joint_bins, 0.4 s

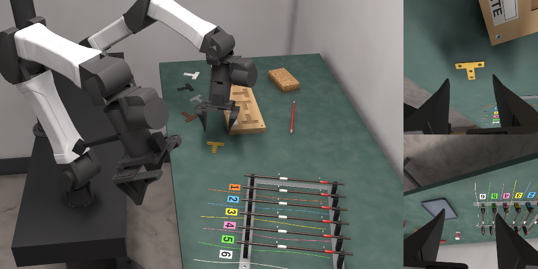R joints -44 -27 120 63 83 -17, 216 -435 201, 38 -18 -91, 43 90 0, 75. L joints 40 54 54 63 68 -64, 424 -45 46, -14 -37 -92, 96 -29 -4, 64. Camera 234 -1225 918, 10 80 -60, 99 -12 0

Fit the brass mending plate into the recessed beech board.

128 128 128 128 128 128 255 130 126 157 98 128 132 218
